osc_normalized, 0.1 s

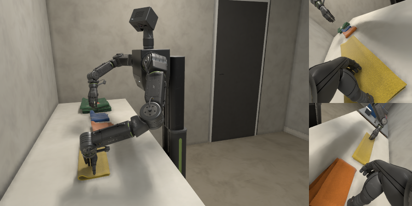R 376 -287 1001, -5 -24 -97, 17 96 -24, 70, tips 12 -2 104, 18 81 105, 3 80 105, -11 81 102, -23 81 89. L 416 290 821, 0 1 -100, -1 100 1, 68, tips 12 1 104, 18 -80 105, 3 -80 105, -11 -80 102, -23 -80 90. Base. Camera 391 1268 1372, -27 -93 -24, -96 28 -2

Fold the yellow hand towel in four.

[0.000, 0.001, 0.003, 0.000, 0.000, 0.000, -0.74, 0.000, 0.000, 0.000, 0.000, 0.000, 0.000, 0.000, 0.000, 0.000, 0.000, 0.000, 0.000, 0.000, 0.000, 0.000, 0.003, 0.006, -0.003, 0.000, 0.000, 0.000, -0.69, 0.000, 0.000, 0.000, 0.000, 0.000, 0.000, 0.000, 0.000, 0.000, 0.000, 0.000, 0.000, 0.000, 0.000, 0.000, 0.000, 0.000, 0.000]
